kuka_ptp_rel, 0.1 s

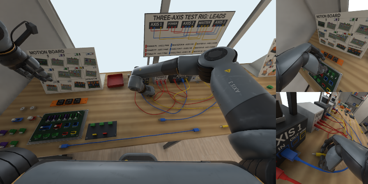R joints 91 29 -105 80 -107 85 -19, 555 -65 -2, 24 8 -97, 14 -99 -5, 0, tips 17 34 107, 25 54 109, 6 44 69, -13 40 61. L joints 117 121 -101 117 -95 93 -98, 421 402 284, -2 -25 -97, -41 -88 23, 20, tips 16 -28 124, 25 -65 124, 6 -65 124, -13 -41 66. Torso joints 649. Base. Camera 126 1 558, 62 0 -78, 1 -100 0

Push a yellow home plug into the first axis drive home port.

R: PTP_REL {A1 0.29, A2 0.26, A3 0.13, A4 0.33, A5 0.17, A6 0.22, A7 -0.06}
R: SET_thumb({thumb_x 0.9, thumb_y 1.1, thumb_z -1.0})
R: SET_index({index_x 0.0, index_y -1.0, index_z -0.9})
